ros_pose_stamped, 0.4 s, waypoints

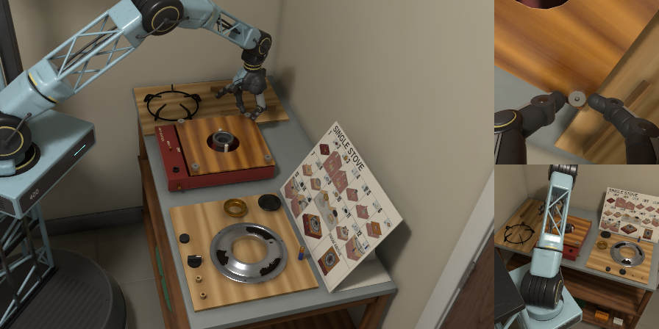R 497 680 103, 0 0 -100, -92 40 0, 29, tips 0 -27 176, 30 125 157, 0 25 178, -30 123 158. Base. Camera 999 -851 1247, -23 72 -65, 93 37 8
pose: {position: {x: 0.4971, y: 0.6802, z: 0.1029}, orientation: {x: -0.547, y: 0.837, z: 0.000, w: 0.001}}
gripper: {position: 0.0285}
thumb: {thumb_x: 0.0000, thumb_y: -0.0271, thumb_z: 0.1757}
index: {index_x: 0.0303, index_y: 0.1246, index_z: 0.1566}
middle: {middle_x: 0.0000, middle_y: 0.0247, middle_z: 0.1783}
ring: {ring_x: -0.0303, ring_y: 0.1233, ring_z: 0.1583}
base: {forward: 0.0000, left: 0.0000, turn_left: 0.000}

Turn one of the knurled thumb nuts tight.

pose: {position: {x: 0.4971, y: 0.6802, z: 0.1029}, orientation: {x: -0.766, y: 0.642, z: -0.001, w: 0.001}}
gripper: {position: 0.0200}
thumb: {thumb_x: 0.0000, thumb_y: -0.0231, thumb_z: 0.1757}
index: {index_x: 0.0303, index_y: 0.1247, index_z: 0.1565}
middle: {middle_x: 0.0000, middle_y: 0.0191, middle_z: 0.1783}
ring: {ring_x: -0.0303, ring_y: 0.1249, ring_z: 0.1572}
